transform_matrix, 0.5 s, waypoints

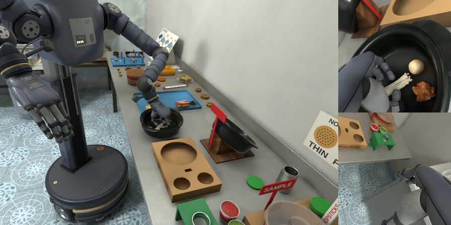R 455 -423 264, 0 0 -100, 100 0 0, 96, tips 15 -12 123, 21 106 124, 4 106 125, -13 107 122, -28 104 102. L 511 48 5, 0 0 -100, -100 -4 0, 10, tips 17 -28 106, 18 -63 107, 7 -44 67, -10 -40 60, -22 -40 54. Base. Camera 898 -672 582, -37 77 -51, 88 48 8
right matrix: 0.000 1.000 0.000 0.455 1.000 0.000 0.000 -0.423 0.000 0.000 -1.000 0.264; gripper: 0.096; thumb: 0.015 -0.012 0.123; index: 0.021 0.106 0.124; middle: 0.004 0.106 0.125; ring: -0.013 0.107 0.122; little: -0.028 0.104 0.102
left matrix: 0.037 -0.999 -0.002 0.511 -0.999 -0.037 -0.004 0.048 0.004 0.002 -1.000 0.005; gripper: 0.010; thumb: 0.017 -0.028 0.106; index: 0.018 -0.063 0.107; middle: 0.007 -0.044 0.067; ring: -0.010 -0.040 0.060; little: -0.022 -0.040 0.054
base: 0.000 0.000 0.000

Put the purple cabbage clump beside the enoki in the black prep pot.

left matrix: -0.092 -0.996 -0.002 0.515 -0.996 0.092 -0.005 0.083 0.005 0.001 -1.000 0.083; thumb: 0.017 -0.029 0.106; index: 0.017 -0.065 0.108; middle: 0.007 -0.044 0.074; ring: -0.010 -0.040 0.064; little: -0.022 -0.040 0.057
